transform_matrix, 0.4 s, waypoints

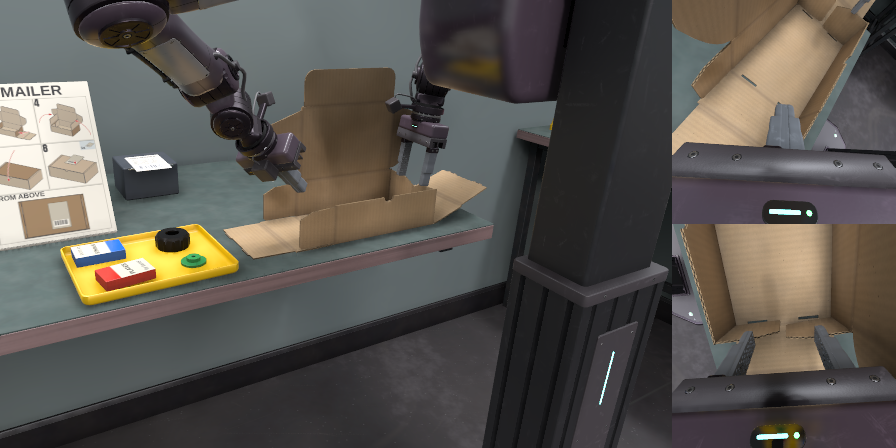R 430 -135 86, 1 14 -99, 100 1 1, 69. L 392 163 113, 16 -68 -71, -83 -49 28, 0. Base. Camera -514 631 447, 79 -48 -37, -50 -86 4
right matrix: -0.012 1.000 0.007 0.430 0.990 0.010 0.143 -0.135 0.143 0.009 -0.990 0.086; gripper: 0.069
left matrix: 0.537 -0.828 0.162 0.392 -0.545 -0.487 -0.683 0.163 0.644 0.278 -0.713 0.113; gripper: 0.000
base: 0.000 0.000 0.000

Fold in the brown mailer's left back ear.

right matrix: -0.010 1.000 -0.005 0.429 0.990 0.011 0.141 -0.135 0.141 -0.003 -0.990 0.076; gripper: 0.070
left matrix: 0.819 -0.506 0.271 0.447 -0.254 -0.744 -0.618 0.203 0.514 0.437 -0.738 0.093
